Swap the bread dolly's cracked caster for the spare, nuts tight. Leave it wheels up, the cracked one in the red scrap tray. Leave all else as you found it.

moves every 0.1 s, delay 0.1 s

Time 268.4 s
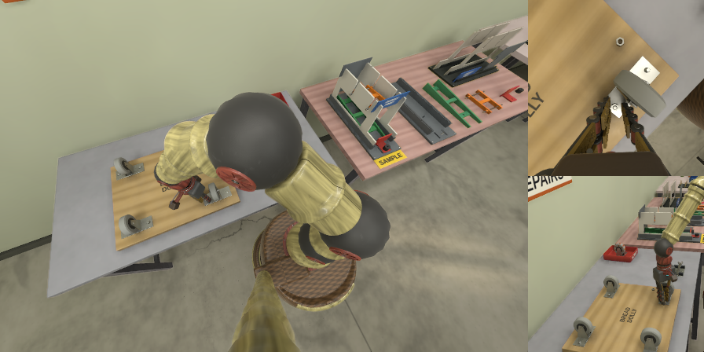C565 R441684313507600502595494471021e505539283

R502500499496438498500
R501499500496439498500
R501499500496439498500
R501498500496439498500
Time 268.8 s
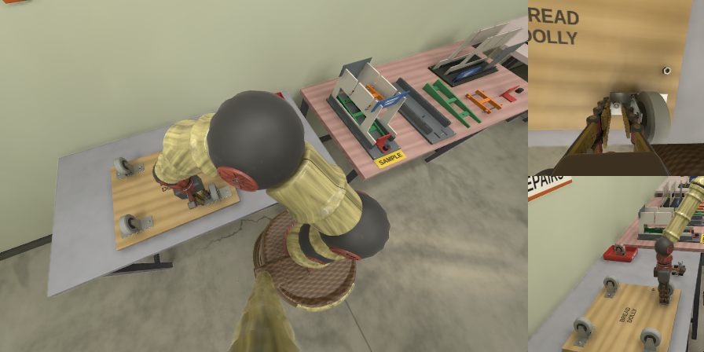C565 R441683313507600503583492556021e505539283

R501498499496439498500
R501498499497439498500
R501499499497439498500
R501499499496439498500
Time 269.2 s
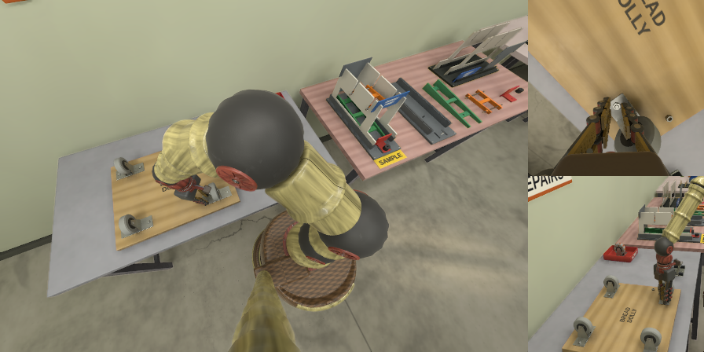C565 R441683313507600503509496599021e505539283

R501498499496439497500
R501498499496439497500
R500498499496439498500
R500499499496440498500
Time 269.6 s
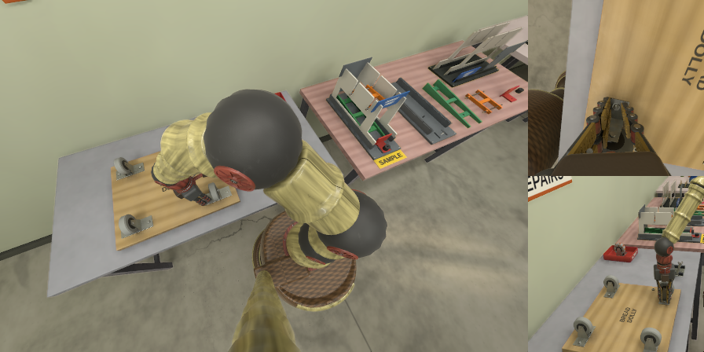C565 R441683313508600503429503571021e504539283

R501498500496440498500
R503498500496439498500
R503498500496440498500
R503499499496446498500
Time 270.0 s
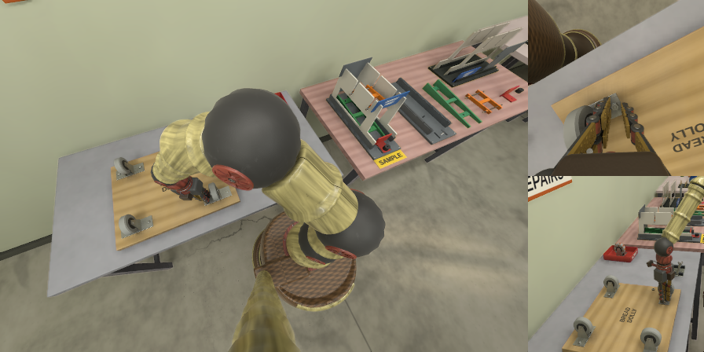C565 R441683313508600503401508491021e504538283

R501499499497456499500
R501498499498473499500
hold
hold
